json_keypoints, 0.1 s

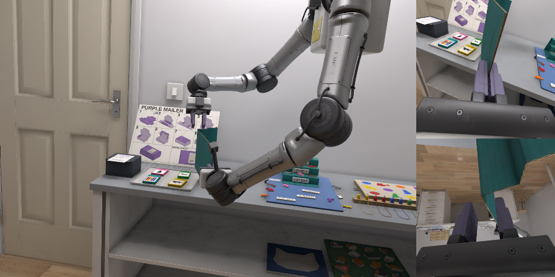R 481 -115 1021, -15 48 -86, -96 -30 0, 30. L 381 173 920, 33 -94 1, -94 -33 0, 1. Base. Camera 232 1318 1250, 14 -97 -19, -99 -16 7
{"right": {"points": [499.0, -173.0, 1124.1, 505.0, -107.5, 1020.7, 457.4, -122.2, 1020.7]}, "left": {"points": [341.5, 285.8, 919.7, 371.1, 169.0, 920.3, 391.1, 176.0, 920.3]}, "base": [0.0, 0.0, 0.000]}

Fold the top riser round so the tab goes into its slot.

{"right": {"points": [499.7, -173.4, 1116.8, 491.8, -112.3, 1013.3, 472.7, -118.1, 1013.3]}, "left": {"points": [341.6, 285.7, 919.4, 371.7, 169.1, 920.2, 390.6, 175.7, 920.3]}, "base": [0.1, 0.0, 0.000]}
